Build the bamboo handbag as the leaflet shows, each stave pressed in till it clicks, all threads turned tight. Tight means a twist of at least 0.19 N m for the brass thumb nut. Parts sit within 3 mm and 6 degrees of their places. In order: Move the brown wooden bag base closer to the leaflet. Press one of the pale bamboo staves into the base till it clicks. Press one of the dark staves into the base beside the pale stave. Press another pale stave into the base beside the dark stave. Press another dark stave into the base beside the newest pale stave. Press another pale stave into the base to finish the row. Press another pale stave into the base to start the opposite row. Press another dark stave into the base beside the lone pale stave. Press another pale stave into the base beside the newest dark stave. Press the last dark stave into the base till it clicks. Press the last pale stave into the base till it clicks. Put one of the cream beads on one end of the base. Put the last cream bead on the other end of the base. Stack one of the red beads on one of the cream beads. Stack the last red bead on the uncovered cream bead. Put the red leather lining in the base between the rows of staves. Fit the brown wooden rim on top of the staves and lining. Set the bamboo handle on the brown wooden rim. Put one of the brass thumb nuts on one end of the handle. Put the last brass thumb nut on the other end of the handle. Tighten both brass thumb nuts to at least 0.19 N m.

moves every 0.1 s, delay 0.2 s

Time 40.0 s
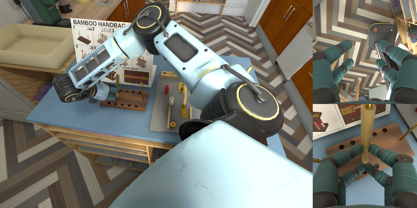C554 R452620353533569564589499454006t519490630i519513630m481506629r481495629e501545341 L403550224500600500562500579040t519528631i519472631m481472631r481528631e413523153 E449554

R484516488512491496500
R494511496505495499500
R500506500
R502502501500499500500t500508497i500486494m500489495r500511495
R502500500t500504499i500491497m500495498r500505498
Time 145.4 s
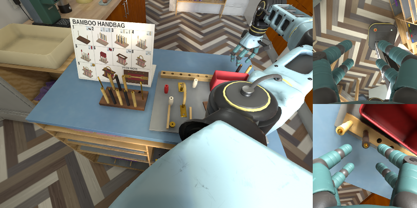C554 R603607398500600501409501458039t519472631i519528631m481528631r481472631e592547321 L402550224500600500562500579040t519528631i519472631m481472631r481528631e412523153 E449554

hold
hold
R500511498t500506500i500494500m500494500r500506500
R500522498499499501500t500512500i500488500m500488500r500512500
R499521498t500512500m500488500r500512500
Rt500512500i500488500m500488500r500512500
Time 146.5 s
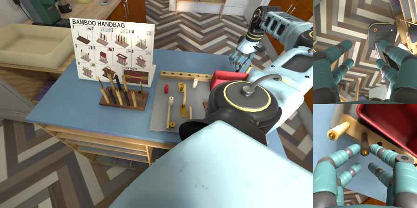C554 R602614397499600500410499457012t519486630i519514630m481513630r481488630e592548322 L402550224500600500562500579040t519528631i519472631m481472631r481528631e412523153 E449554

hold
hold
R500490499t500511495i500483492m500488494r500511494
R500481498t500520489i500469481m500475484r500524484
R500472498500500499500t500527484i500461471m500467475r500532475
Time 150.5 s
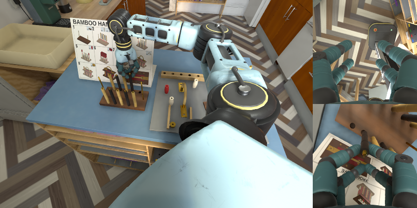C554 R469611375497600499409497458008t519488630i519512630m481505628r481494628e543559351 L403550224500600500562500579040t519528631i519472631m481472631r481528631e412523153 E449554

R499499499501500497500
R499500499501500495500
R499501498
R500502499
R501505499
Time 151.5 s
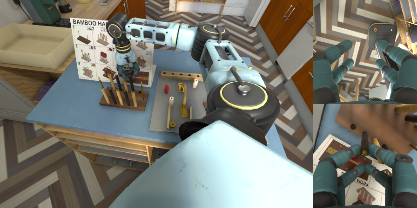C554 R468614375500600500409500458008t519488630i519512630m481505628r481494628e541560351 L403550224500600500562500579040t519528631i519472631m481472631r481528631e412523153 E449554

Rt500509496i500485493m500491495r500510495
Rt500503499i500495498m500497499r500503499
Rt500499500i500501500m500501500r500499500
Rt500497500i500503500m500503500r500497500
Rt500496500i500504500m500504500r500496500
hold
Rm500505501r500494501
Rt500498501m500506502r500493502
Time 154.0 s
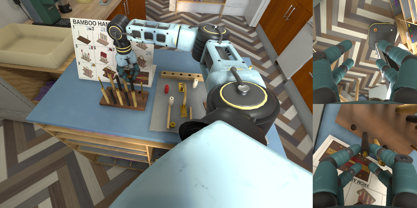C554 R469615375500600500409501458011t519487632i519514632m481513631r481488631e542560351 L403550224500600500562500579040t519528631i519472631m481472631r481528631e412523153 E449554

Rt500507498i500490497m500494498r500506498
Ri500491497
hold
Rt500506498
hold
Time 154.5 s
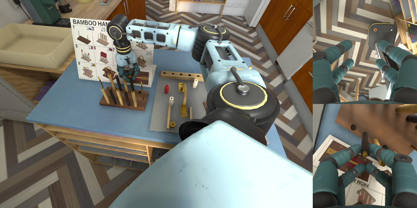C554 R469615375500600500409501458009t519488631i519514631m481507629r481493629e542560351 L403550224500600500562500579040t519528631i519472631m481472631r481528631e412523153 E449554

hold
hold
R501499500
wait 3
Rt500508496i500486494m500494497r500506497
Rt500517491i500473485m500481489r500519489
Rt500526484i500461472m500469477r500531477
Rt500528482i500458468m500467473r500533473
Rt500523487i500464476m500473481r500527481
Rt500517492i500471483m500480488r500520488
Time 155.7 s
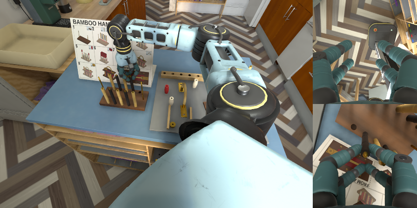C554 R469615375500600500409501458007t519489630i519513631m481505628r481495628e542560351 L403550224500600500562500579040t519528631i519472631m481472631r481528631e412523153 E449554

Rt500512495i500478489m500487493r500513493
hold
hold
R501501499
R501504499
R501505499
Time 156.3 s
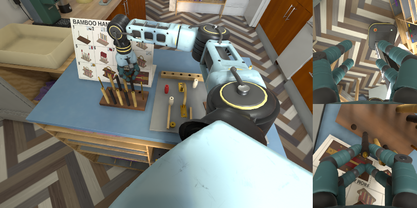C554 R469615375500600500409501458007t519489631i519513631m481506628r481495628e542560351 L403550224500600500562500579040t519528631i519472631m481472631r481528631e412523153 E449554

R501505499t500515493i500475487m500484491r500516491
Rt500518492i500471484m500480488r500520488
R501504500t500520490i500467480m500476485r500524485
Rt500523487i500464476m500473481r500527481
Rt500525485i500461472m500470477r500530477
Rt500527483i500458468m500467473r500533473
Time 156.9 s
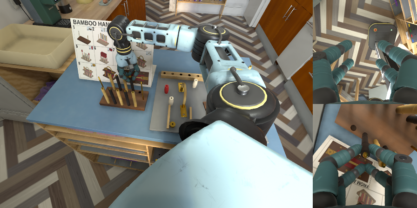C554 R469615375500600500409500458007t519489630i519512631m481505628r481495628e541560351 L403550224500600500562500579040t519528631i519472631m481472631r481528631e412523154 E449554

hold
hold
R501505500
R501506500
R501508500
hold
R502508501
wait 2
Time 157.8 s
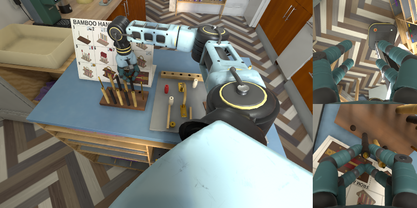C554 R469616375500600500409500458006t519490630i519512631m481505628r481496628e541560351 L403550224500600500562500579040t519528631i519472631m481472631r481528631e412523154 E449554

R502505500t500514493i500476487m500481489r500518489
R502502500t499500500i500499500m500501500r500501500
R501493500t500498500i500502500m500502500r500498500
R503481501t500497500i500504500m500504500r500496500
R512468502t500490500i500510500m500511501r500487501
R527461502t500483501i500516500m500517502r500482502
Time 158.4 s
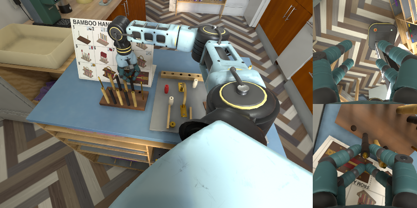C554 R469615375501600500409501458010t519488630i519514631m481508629r481494629e541560351 L403550224500600500562500579040t519528631i519472631m481472631r481528631e412523153 E449554

R551471504t500488501m500516502r500483502
R572485508i500506500m500511501
R585496510499500500500r500494500
R589500511i500499500m500503500r500497500
R590500511i500499500
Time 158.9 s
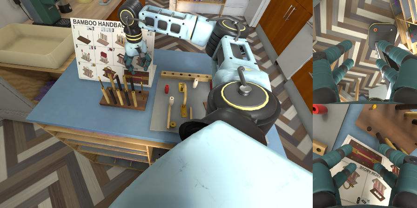C554 R483603377500600501409500458041t519473631i519529631m481525631r481475631e555555349 L403550224500600500562500579040t519528631i519472631m481472631r481528631e413523153 E449554

R590500510
R589499510
R589499510e539487462
R589499510
R589500510
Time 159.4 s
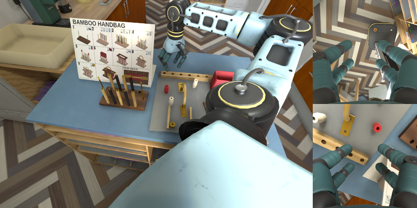C554 R522604383499600500409499458040t519472631i519529631m481527631r481473631e581548334 L403550224500600500562500579040t519528631i519472631m481472631r481528631e412523153 E449554

R589500510
R589500510
R589500510e511498482
R588499510e507500488
R588500510e503503496
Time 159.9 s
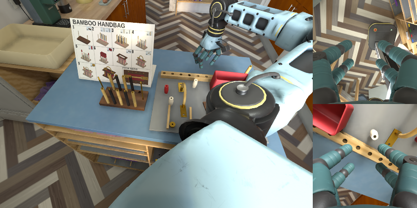C554 R560604388499600500409499458040t519472631i519529631m481527631r481473631e593543319 L402550224500600500562500579040t519528631i519472631m481472631r481528631e412523153 E449554

R588500510e499505503
R585500510
R578501509
R558507506
R535512503
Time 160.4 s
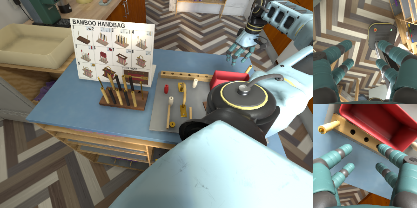C554 R595604394498600499409498458040t519472631i519529631m481527631r481473631e594544318 L402550224500600500562500579040t519528631i519472631m481472631r481528631e412523153 E449554

R515511502
hold
hold
hold
hold
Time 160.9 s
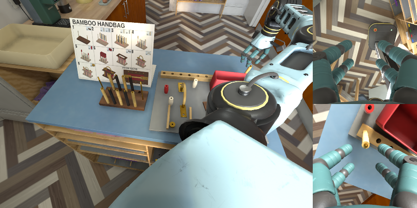C554 R614607396499600500409499458040t519472631i519529631m481527631r481473631e590547324 L402550224500600500562500579040t519528631i519472631m481472631r481528631e412523153 E449554

hold
hold
R499499498
hold
R499499498
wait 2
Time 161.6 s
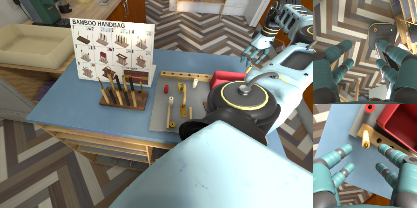C554 R614608396500600500409500458040t519472631i519529631m481527631r481473631e590547324 L402550224500600500562500579040t519528631i519472631m481472631r481528631e412523153 E449554

R499511498t500512500i500488500m500489500r500511500
R498522497
R498521497t500512500i500487500m500489500r500511500
Rt500501500i500496499m500497500r500503500
Rt500504498i500493497m500494498r500506498
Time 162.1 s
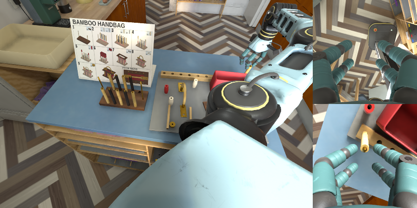C554 R614612396500600500409500458020t519483631i519519631m481519631r481481631e591548324 L402550224500600500562500579040t519528631i519472631m481472631r481528631e412523153 E449554

Rt500504500i500495500m500496500r500504500
Ri500497501
Rt500498501i500503501m500498501r500503501
Rt500501499i500498499r500501500
Rt500505498i500492497m500495498r500505498
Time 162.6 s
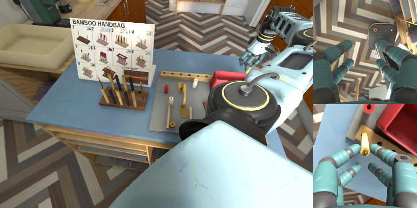C554 R614614396500600500409500458011t519487631i519514631m481513630r481487630e591548324 L402550224500600500562500579040t519528631i519472631m481472631r481528631e412523153 E449554

Rt500507498i500490497m500493497r500507497
hold
Rr500503499
Ri500491497
hold
R500494499t500512495i500481491m500488494r500512494
R500486499t500522488i500467480m500475484r500525484
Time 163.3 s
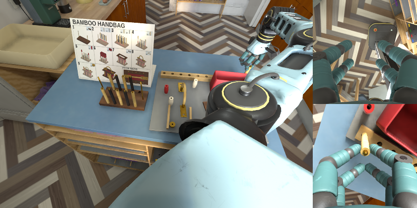C554 R614614396500600500409500458009t519488631i519513631m481507629r481493629e591548324 L402550224500600500562500579040t519528631i519472631m481472631r481528631e412523153 E449554

R500477498t500529482i500459469m500467474r500533474
R500470498
R487472501i500459468r500532474
R465479506e501495497
R442489511e500500500
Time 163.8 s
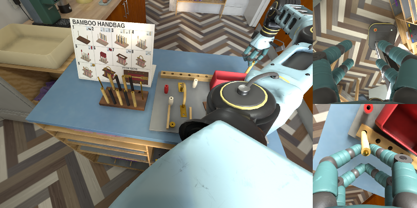C554 R613606396500600500409500458007t519490630i519512631m481505628r481495628e591546323 L402550224500600500562500579040t519528631i519472631m481472631r481528631e412523153 E449554

R427496514
R420499514
R418501513
R416501510
R416501507
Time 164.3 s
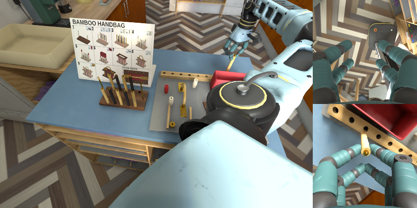C554 R587602401501600500409501458006t519490630i519512631m481505628r481495628e590545324 L402550224500600500562500579040t519528631i519472631m481472631r481528631e412523153 E449554

R416501502
R416501497
R417502492
R417501487
R418501482
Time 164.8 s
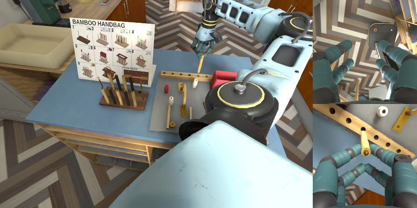C555 R550603402501600500409501458006t519490630i519512631m481505628r481495628e583547332 L403550224500600500562500579040t519528631i519472631m481472631r481528631e412523153 E449554

R420501478
R421501473
R423501469
R424501465e467509519
R425501462e463509518
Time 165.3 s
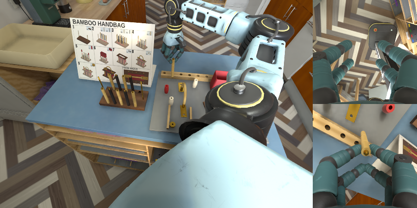C555 R515604393501600500409501458006t519490630i519512631m481505628r481495628e572551341 L403550224500600500562500579040t519528631i519472631m481472631r481528631e412523153 E449554

R428501461e460506517
R432502462e457508515
R446505469
R465511479
R483512490t500526484i500458467
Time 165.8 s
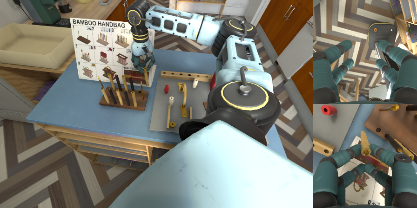C554 R486605379501600500409501458006t519490630i519512631m481505628r481495628e556555348 L403550224500600500562500579040t519528631i519472631m481472631r481528631e412523153 E449554

R495509496t500524486i500460470m500471477r500530477
Rt500519491i500467479m500477485r500523485
Rt500514494i500474486m500485491r500515491
Rt500512495i500477488m500488493r500513493
hold
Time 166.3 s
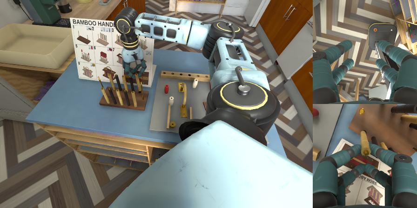C554 R476609373500600500409500458007t519489630i519512631m481505628r481495628e549557350 L403550224500600500562500579040t519528631i519472631m481472631r481528631e412523153 E449554

hold
hold
R502499499
hold
hold
hold
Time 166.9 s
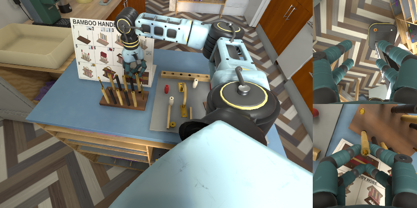C554 R477609373500600500409500458008t519489630i519513631m481506628r481495628e550557350 L403550224500600500562500579040t519528631i519472631m481472631r481528631e412523153 E449554

R502504501499500502500
R503508503498500504500
R503507503
hold
hold
hold
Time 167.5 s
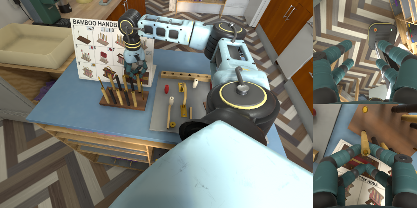C554 R477611374497600498409497458008t519489630i519513631m481506628r481495628e551558349 L403550224500600500562500579040t519528631i519472631m481472631r481528631e412523153 E449554

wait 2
R500502499
R499504499500500501500
R499507498
R500509499
R501507499
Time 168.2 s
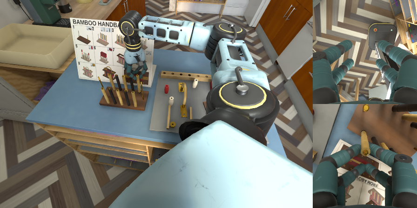C554 R477612374496600498409496458008t519489630i519513631m481506628r481495628e551558349 L403550224500600500562500579040t519528631i519472631m481472631r481528631e412523153 E449554

hold
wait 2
Rt500509497i500482492m500490495r500510495
Rt500503499i500494498m500497499r500503499
Rt500499500i500501500m500501500r500499500
Rt500497500i500503500m500503500r500497500
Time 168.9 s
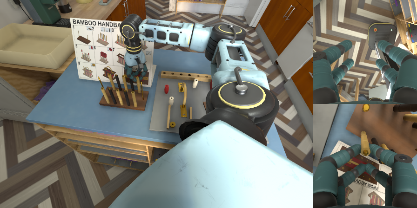C554 R477614374496600498409495458008t519488630i519513631m481506628r481495628e551558349 L403550224500600500562500579040t519528631i519472631m481472631r481528631e412523153 E449554

Rt500495500i500505500m500505500r500495500
Rt500494500i500505499m500508501r500492501
Rt500496500i500503500m500508502r500491502
Rm500507502r500493502
Rr500495501
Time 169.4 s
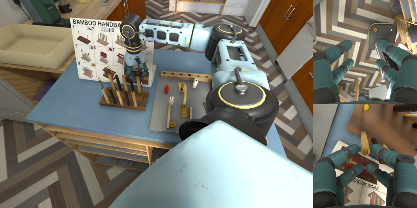C554 R477614374496600498409495458018t519483631i519518631m481511629r481489629e551558349 L403550224500600500562500579040t519528631i519472631m481472631r481528631e412523153 E449554

R500500498501500498500m500503501r500497501
R500499498502500496500
R500499498502500496500
hold
hold
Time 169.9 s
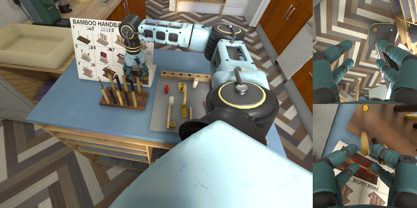C554 R477614374498600499409498458022t519481631i519519631m481518631r481482631e551559349 L403550224500600500562500579040t519528631i519472631m481472631r481528631e412523153 E449554

hold
Rt500504500i500495500m500496500r500505500
hold
Rt500504500i500495500m500495500r500505500
Rt500504500i500495500m500496500r500505500
Rt500504500m500496500
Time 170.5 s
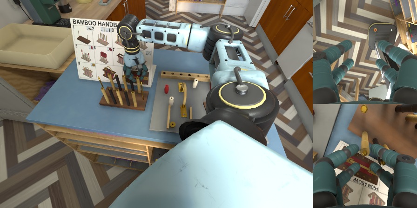C554 R477614374500600500409500458016t519484631i519516631m481516631r481484631e550559349 L403550224500600500562500579040t519528631i519472631m481472631r481528631e412523153 E449554

Rt500501500i500496499m500498499r500503499
Rt500504498i500491496m500494497r500506497
Rr500506497
Rt500506498i500491497m500494498r500506498
hold
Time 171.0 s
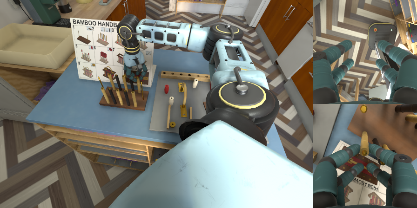C554 R477614374500600500409500458010t519486631i519513631m481511630r481490630e550559350 L403550224500600500562500579040t519528631i519472631m481472631r481528631e412523153 E449554

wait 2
Rt500508497i500487494m500493497r500507497
Rt500517492i500473485m500480489r500520488
Rt500526485i500461472m500469477r500531476
Rt500528482i500459468m500466473r500534472
hold
Rt499527483i500459468
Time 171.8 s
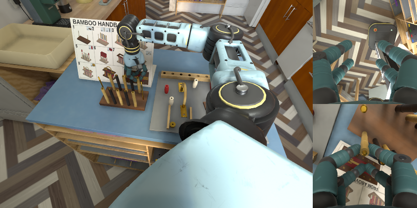C554 R477614374500600500409500458007t519488630i519511631m481505628r481495628e550559349 L403550224500600500562500579040t519528631i519472631m481472631r481528631e412523153 E449554

hold
Rt500527484
hold
hold
R501502499
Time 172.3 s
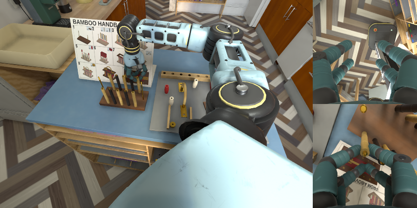C554 R477614374500600500409500458007t518489630i519511631m481505628r481496628e550559349 L403550224500600500562500579040t519528631i519472631m481472631r481528631e412523153 E449554

R501507499
R501511499
R501512499
hold
R501509500
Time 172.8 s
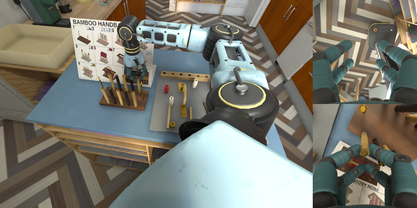C554 R477615374499600500409499458006t519489630i519511631m481505628r481496628e550559350 L403550224500600500562500579040t519528631i519472631m481472631r481528631e412523153 E449554

hold
hold
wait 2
R502506500t500515493i500477488m500481489r500519489
R502502500501500499500t500501500i500501500m500501500r500501500
R502494500t500498500i500502500m500502500r500498500
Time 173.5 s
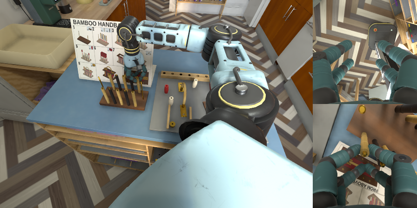C554 R476615374500600499409500458006t519488630i519511630m481505628r481496628e549559350 L403550224500600500562500579040t519528631i519472631m481472631r481528631e412523154 E449554

R503485500t500496500i500503500m500504500r500496500
R511478501t500489501i500510500m500512501r500487501
R524477502t500480501i500520500m500521502r500478502
R545488505t500485501i500521499m500520502r500479502
R563501508t500492500i500513499m500514501
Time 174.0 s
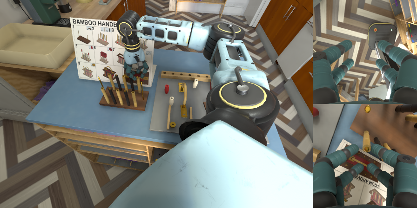C555 R479611374501600500409501458024t519480630i519520631m481514629r481487630e551558349 L403550224500600500562500579040t519528631i519472631m481472631r481528631e413523153 E449554

R575510511500499500500i500503500
R579513512i500498500r500496500
R579513512m500502500
R578513511i500498500
R578512510
